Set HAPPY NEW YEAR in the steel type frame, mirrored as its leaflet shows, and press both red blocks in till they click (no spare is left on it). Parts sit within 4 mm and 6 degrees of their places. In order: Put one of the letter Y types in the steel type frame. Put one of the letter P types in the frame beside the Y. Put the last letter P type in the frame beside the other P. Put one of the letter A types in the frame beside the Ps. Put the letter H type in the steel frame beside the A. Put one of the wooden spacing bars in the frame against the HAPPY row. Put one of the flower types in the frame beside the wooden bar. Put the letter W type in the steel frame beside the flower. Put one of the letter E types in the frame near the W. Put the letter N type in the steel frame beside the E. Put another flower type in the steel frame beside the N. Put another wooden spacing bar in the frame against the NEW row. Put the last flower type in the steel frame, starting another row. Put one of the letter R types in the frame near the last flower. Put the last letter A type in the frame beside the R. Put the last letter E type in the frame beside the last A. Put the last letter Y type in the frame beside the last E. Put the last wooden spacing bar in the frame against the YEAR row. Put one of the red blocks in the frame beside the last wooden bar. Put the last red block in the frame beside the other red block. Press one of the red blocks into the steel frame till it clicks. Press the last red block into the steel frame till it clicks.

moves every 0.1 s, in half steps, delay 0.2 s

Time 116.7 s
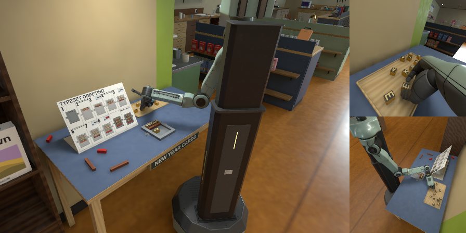C531 R453698614464591520540496592013t519534648i520579650m508553590r487548580e550648558

Rt500502500i500499500m500500501r500500501
Rt500506498i500495499m500500498r500500498
Rt500501500i500500501m500500501r500501500
Rt500498501i500499501r500500501
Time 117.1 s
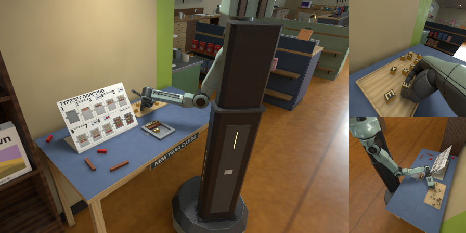C531 R453699614464591520540496592008t520538648i521576649m508552588r487548579e550648558

Rt500500501i500499500m500500502r500500501
Rt501509498i501492498m500500497r500500497
R500500498t501516496i502487496
Rm500500496r500500496
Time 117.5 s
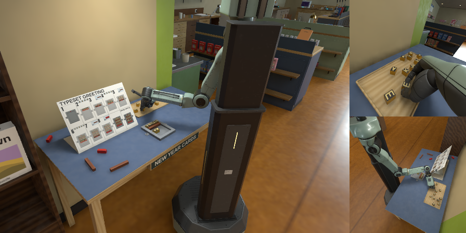C531 R453699614464591520540496592006t520538649i521575650m508552589r487549579e550648558

Rm500500496r500500497
Ri502488497m500500496r500500497
R502496501m500500496r500500497
R502484500m500500496r500501497
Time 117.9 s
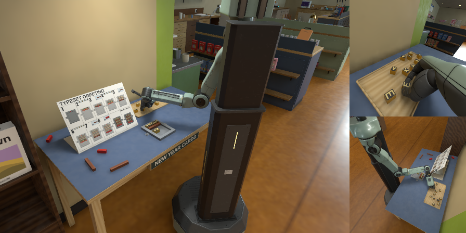C531 R453699613464591520540496592004t519540648i521574650m508553583r487549574e550648558

R500470500
R501458498500498500500t502512496m500500496r500501497
R503456495500492500500
R509472488500482500500i501488496m500501497r500501497
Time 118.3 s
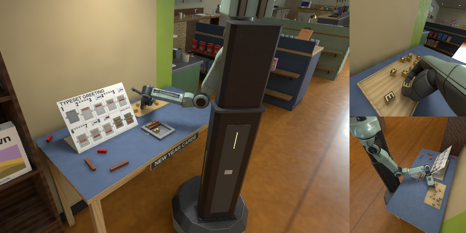C531 R453693613464591520539496592004t519540648i522574650m508553579r487550571e551648558

R516490480500468500500
R526500469500452500500
R530500462500442500500
R533498457500436500500
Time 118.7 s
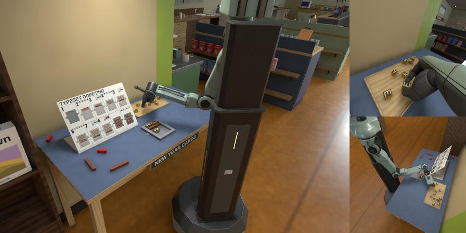C531 R456690608461591510516496599004t519540648i521574650m508554576r487551568e562652556

R531498458500436502500
R530500460500438502500
R526500463500442502500
R525500466499446502500
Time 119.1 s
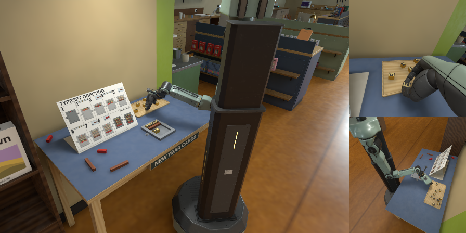C531 R463690598461592491468495595004t519540648i521574650m508554576r487551568e581654553

R523500466498448500500
R523500466500448500500
R523500466500448500500
R521500466498448500500
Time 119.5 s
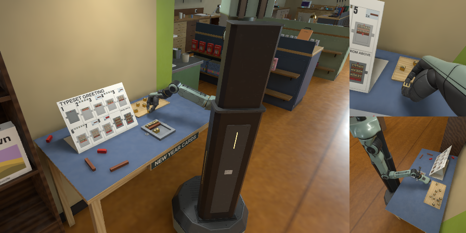C531 R469690590468592476433495574004t519540648i521574650m508554576r487551568e589654550

R522500464498446500500
R524500462498442500500
R525500457498438500500
R527500455498434499500
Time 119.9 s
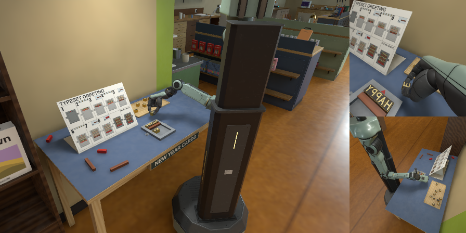C531 R475689581479592466409495541004t519540648i521574650m508554576r487551568e589654549

R526500453498432499500
R526502453498432499500t503512497r500501499
R528500451500430498500
R528498451500430498500
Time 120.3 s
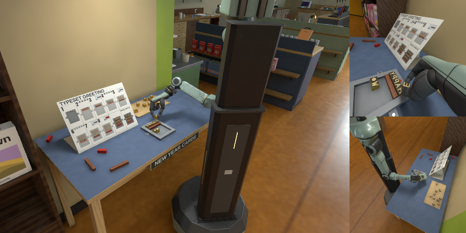C531 R481690571499592460401495491004t519540648i521574650m508554576r487551568e582654553

R528500451497432497500
R525500455497438497500
R522500460498446499500
R516508472500462498500
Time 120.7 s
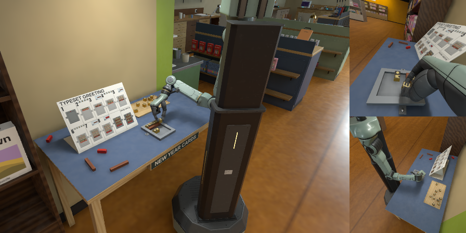C531 R488690560518592465417495444005t520540648i521573650m508554576r487552567e574653558

R510514481499478496500
R504510491497490497500
hold
R500500502500500500500
